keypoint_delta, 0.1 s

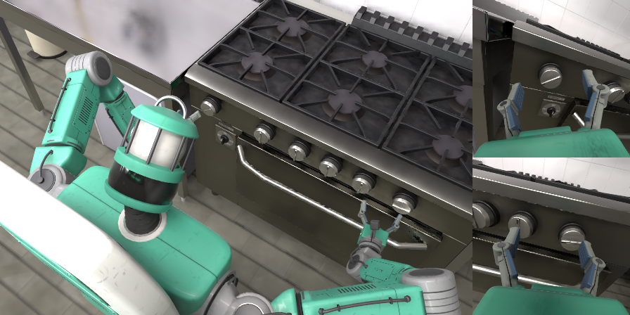R 483 1123 685, 43 2 90, 90 2 -43, 95. L -141 1118 1081, 61 -2 79, 67 -52 -54, 95. Base. Camera 1933, 2 79 62, 100 -3 0

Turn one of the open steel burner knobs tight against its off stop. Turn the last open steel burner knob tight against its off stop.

R524522490531498499519495476 L529522505489494515494515497 B500500500
